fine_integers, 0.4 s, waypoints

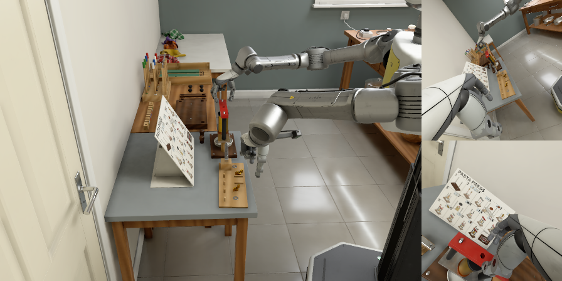R 789 -227 275, 1 0 -100, 94 34 1, 47, tips 13 19 134, 26 82 136, 7 82 136, -11 44 71. L 500 426 372, 0 -1 -100, -50 86 -1, 34, tips 13 -16 134, 16 -86 136, 7 -47 80, -11 -43 71. Base. Camera 344 1339 1007, 27 -82 -51, -95 -31 0
78898,-22724,27542,18064,25648,120,4689,1338,1916,13445,2592,8218,13579,709,8232,13585,-1063,4374,7114,49993,42642,37243,8175,-30302,99,3436,1286,-1581,13417,1620,-8557,13559,670,-4718,8001,-1071,-4338,7146,0,0,0

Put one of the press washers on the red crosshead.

78923,-22722,28110,18076,25664,108,4768,1326,1856,13447,2492,8418,13580,709,8132,13485,-1066,4399,7043,50003,42634,37243,8175,-30303,96,3428,1249,-1546,13375,1624,-8547,13550,672,-4719,8011,-1073,-4337,7155,-15,-7,-1
